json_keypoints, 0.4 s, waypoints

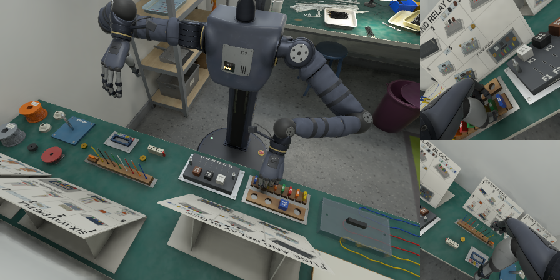R 439 -289 326, 0 0 -100, 100 0 0, 96, tips 15 -12 123, 21 106 124, 4 106 125, -13 107 122, -28 104 102. L 470 233 41, 0 0 -100, -100 1 0, 13, tips 15 -28 124, 15 -68 125, 6 -43 74, -10 -40 65, -21 -39 59. Base. Camera 905 204 796, -57 -24 -79, -37 93 -2
{"right": {"points": [439.1, -288.8, 445.5, 381.3, -288.7, 325.4, 497.3, -288.8, 325.6], "thumb": [15.0, -12.0, 123.1], "index": [21.1, 105.6, 124.2], "middle": [4.0, 106.3, 125.3], "ring": [-12.5, 106.7, 121.6], "little": [-28.1, 104.4, 102.2]}, "left": {"points": [470.0, 233.0, 160.6, 453.6, 233.2, 40.6, 486.2, 233.0, 40.6], "thumb": [15.0, -28.2, 124.4], "index": [15.4, -68.4, 125.0], "middle": [6.5, -43.2, 73.7], "ring": [-10.0, -40.2, 65.4], "little": [-21.5, -39.0, 59.4]}, "base": [0.0, 0.0, 0.000]}

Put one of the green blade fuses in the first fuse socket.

{"right": {"points": [439.5, -288.9, 445.4, 381.4, -288.9, 325.5, 497.4, -289.0, 325.4]}, "left": {"points": [470.2, 233.0, 167.3, 460.1, 233.2, 47.3, 480.1, 233.1, 47.3], "thumb": [15.9, -44.8, 118.7], "index": [17.2, -51.9, 120.3], "middle": [6.5, -43.3, 68.5], "ring": [-9.9, -40.2, 61.2], "little": [-20.0, -39.1, 54.2]}, "base": [0.1, 0.0, 0.001]}
